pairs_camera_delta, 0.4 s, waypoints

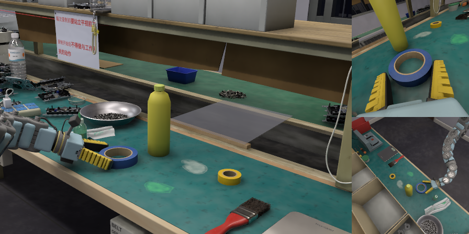R -194 115 1239, 89 30 35, 26 31 -91, 92. Base. Camera 524, 2 -95 -32

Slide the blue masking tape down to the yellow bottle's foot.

position x=+9 y=+0 z=+2 rotation rx=+0.0 ry=-0.1 rz=+0.1 | base forward=+0 left=+0 turn_left=+0.0
